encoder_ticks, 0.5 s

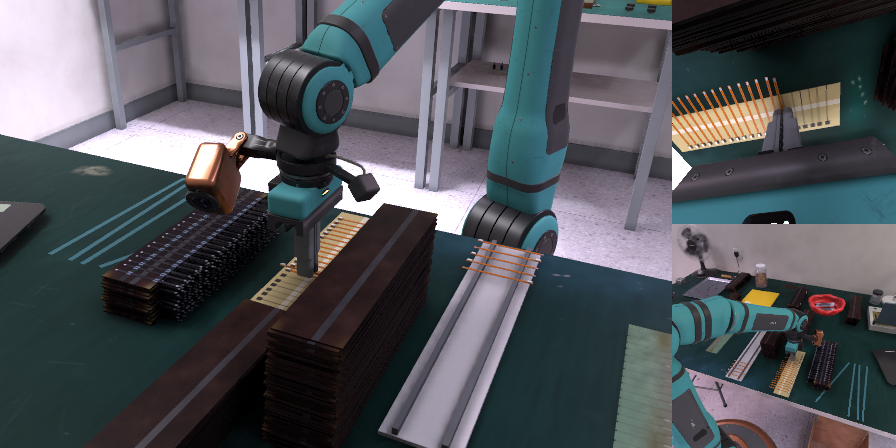R joints 25 -6 126 0 60 68, 498 -201 26, 0 0 -100, 100 -5 0, 2. Camera 1165 100 470, -82 -33 -47, -37 93 1
2329,1978,3483,2047,2731,2822,2

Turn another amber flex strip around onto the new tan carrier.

2327,1986,3490,2047,2716,2835,0
